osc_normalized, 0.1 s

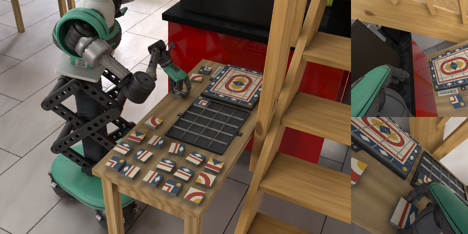R 404 -2 22, 0 0 -100, 94 -34 0, 59, tips 15 9 125, 24 84 126, 7 83 126, -10 40 66, -21 39 59. L 478 275 382, 0 0 -100, -100 0 0, 96, tips 15 12 123, 21 -106 124, 4 -106 125, -13 -107 122, -28 -104 102. Camera 624 -1619 1081, -12 79 -60, 99 15 1

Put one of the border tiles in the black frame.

[0.000, 0.000, 0.000, 0.000, 0.000, 0.000, 0.20, 0.000, -0.013, -0.003, 0.000, 0.016, -0.003, 0.000, -0.020, -0.003, 0.000, 0.000, 0.000, 0.000, 0.000, 0.000, 0.000, 0.000, 0.000, 0.000, 0.000, 0.000, -1.00, 0.000, 0.000, 0.000, 0.000, 0.000, 0.000, 0.000, 0.000, 0.000, 0.000, 0.000, 0.000, 0.000, 0.000, 0.000]
